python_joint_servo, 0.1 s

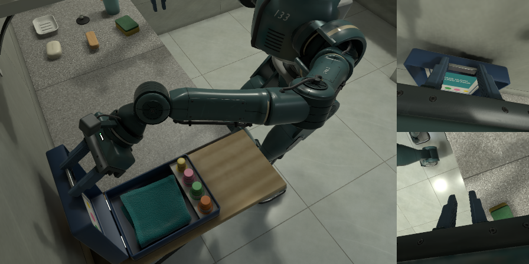R joints 135 77 -119 115 -67 93 -53, 371 -329 166, 1 18 -98, 100 0 1, 22. L joints 116 38 -109 56 -99 48 -148, 746 357 314, 84 10 -54, 11 -99 0, 50. Torso joints 326. Base. Camera 632 701 837, -22 -54 -81, -93 38 0
right.servo_j([2.359, 1.337, -2.084, 1.999, -1.173, 1.620, -0.920])
right.gripper.move(0.022)
left.servo_j([2.028, 0.655, -1.895, 0.976, -1.719, 0.832, -2.589])
left.gripper.move(0.050)
torso.move(0.326)
base.move(0.000, 0.000, 0.000)

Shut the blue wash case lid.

right.servo_j([2.358, 1.337, -2.085, 2.001, -1.174, 1.618, -0.920])
left.servo_j([2.083, 0.731, -1.900, 1.126, -1.732, 0.918, -2.536])
left.gripper.move(0.040)
